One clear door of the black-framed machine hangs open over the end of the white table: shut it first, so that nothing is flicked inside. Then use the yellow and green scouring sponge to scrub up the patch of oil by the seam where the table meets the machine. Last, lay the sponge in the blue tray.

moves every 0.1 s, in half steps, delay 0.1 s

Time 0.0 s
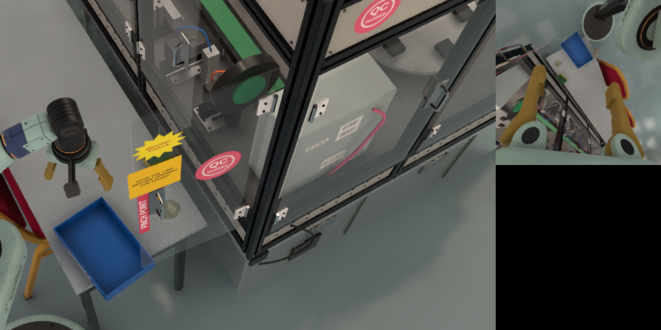C562 R454830406500600500401500516100e413795389

hold
R500502500
R500508500e500508500
R500516500e500518500
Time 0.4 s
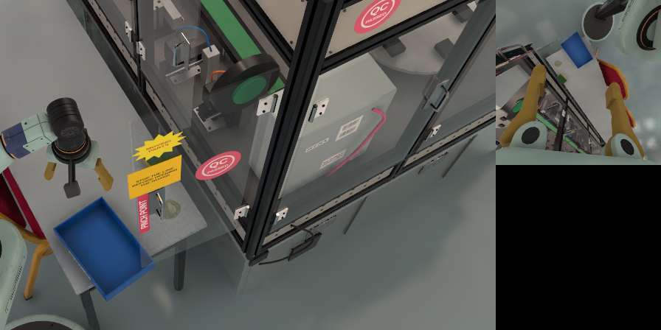C562 R454830406500600500401500516100e413795389

R500524500e501526501
R500530500e500532500
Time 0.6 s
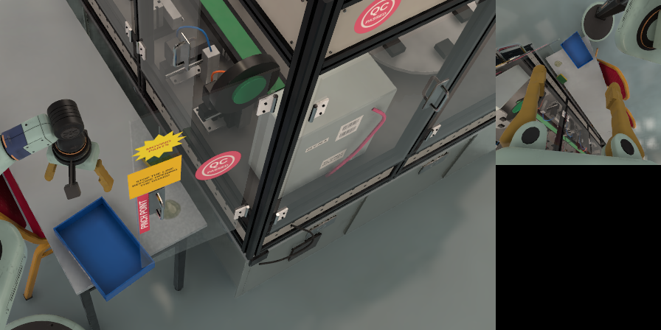C562 R454831406500600500401500516100e413797389

R500538500e500538500
R500546500e499542499
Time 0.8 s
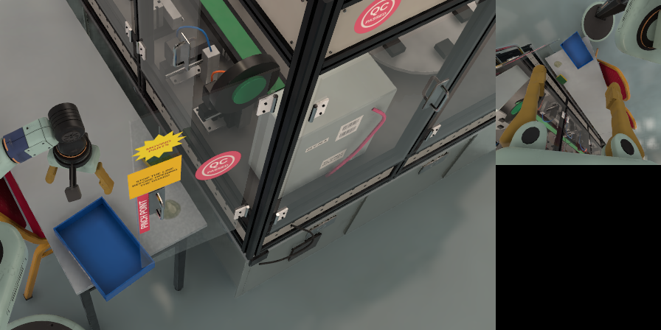C562 R454835406500600500401500516100e413800389

R500552500e496542499
R500552500e494542497
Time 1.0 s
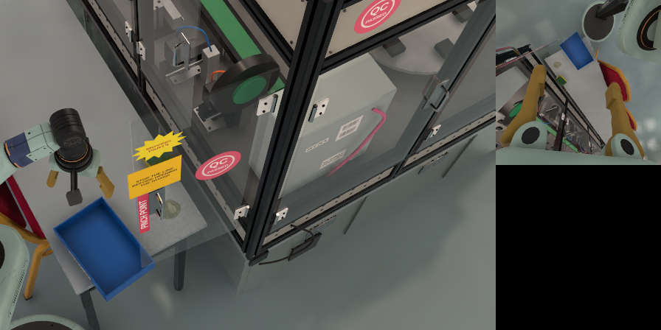C562 R454839406500600500401500516100e413804389

R500546500e499542499
R500544500e499542499
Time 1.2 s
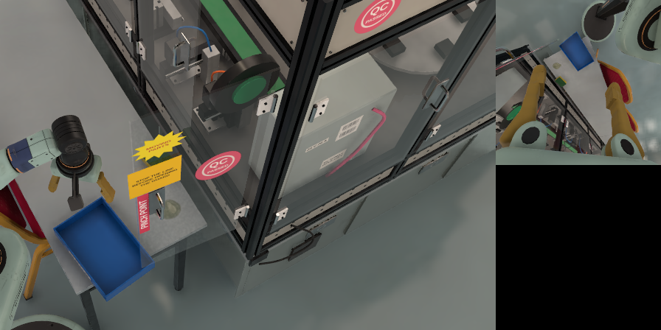C562 R454845406500600500401500516100e412808389

R500540500e500542500
R500540500e500542500
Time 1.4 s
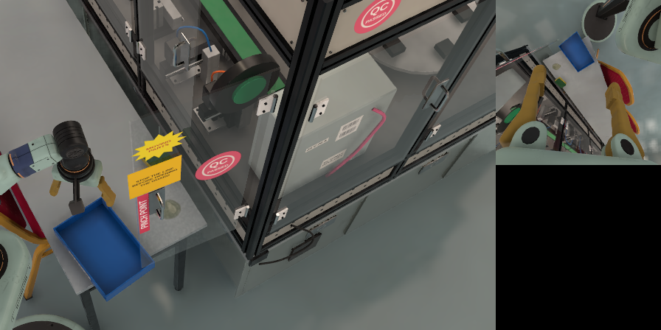C562 R454850406500600500401500516100e412813389

R500542500e500542500
R500542500e500542500
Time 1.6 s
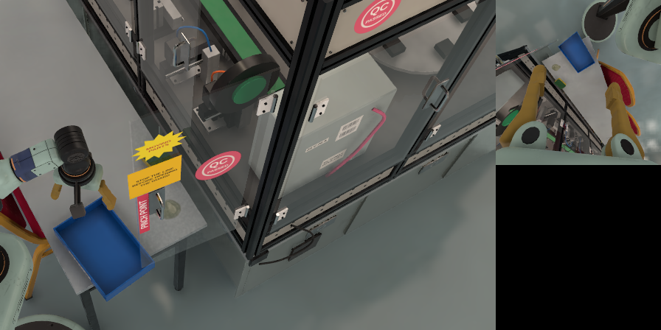C562 R454854406500600500401500516100e412817389

R500542500e500542500
R500542500e500542500
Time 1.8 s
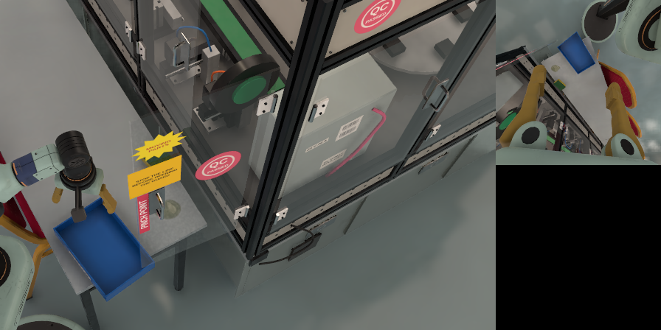C562 R454858406500600500401500516100e412822389

R500540500e500542500
R500540500e500542500
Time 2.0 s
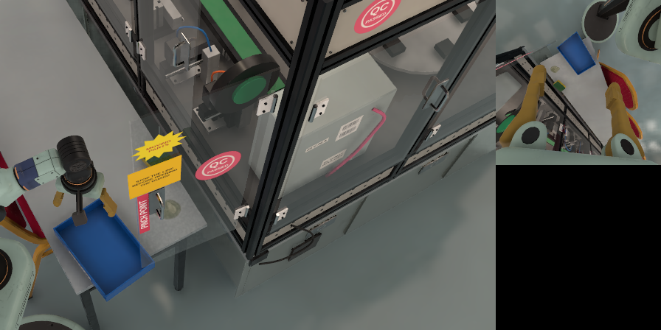C562 R454863406500600500401500516100e412826389

R500544500e500542500
R500544500e500542500
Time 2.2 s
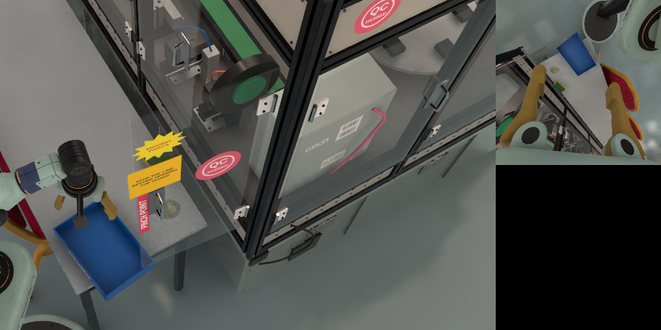C562 R454867406500600500401500516100e412830389

R500540500e500542500
R500538500e501542501
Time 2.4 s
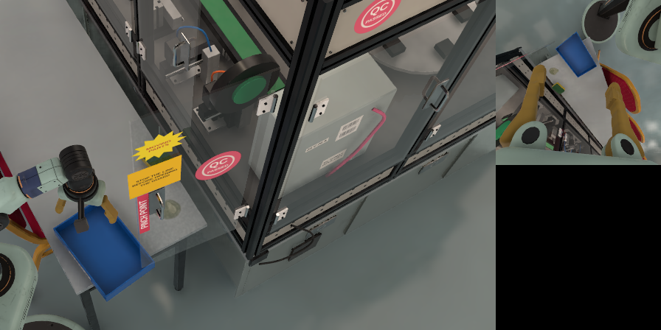C562 R454872406500600500401500516100e412835389

R500540500e501542501
R500544500e500542500
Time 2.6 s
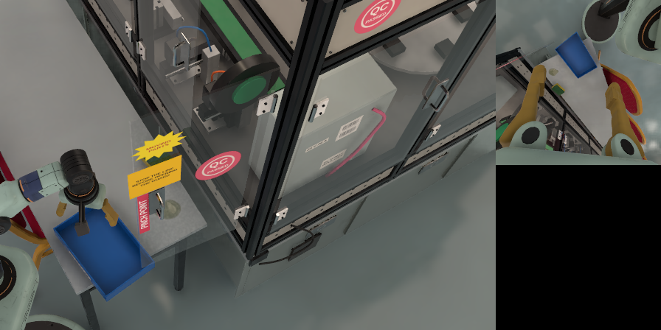C562 R454876406500600500401500516100e412839389

R500542500e500542500
R500542500e500542500
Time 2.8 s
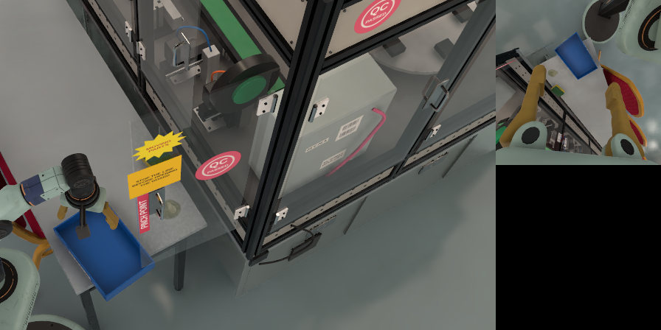C562 R454880406500600500401500516100e412844389

R500542500e500542500
R500540500e500542500
